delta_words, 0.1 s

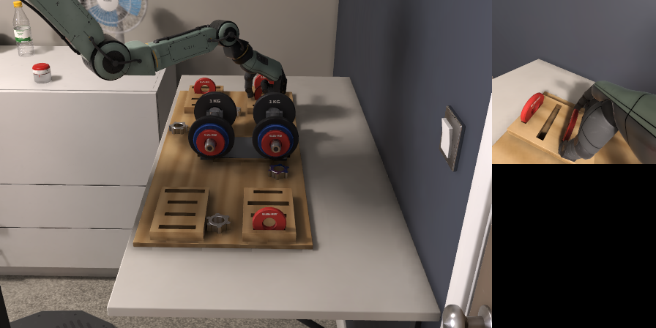R 65 682 1698, 1 95 31, 100 0 -2, 50, tips 19 9 148, 19 104 150, 8 53 90, -13 48 80. Base. Camera 738, 0 48 88, 100 -1 0

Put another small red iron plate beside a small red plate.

R right 0 close 6t500505500i500495500m500500499r500500500 B500500500
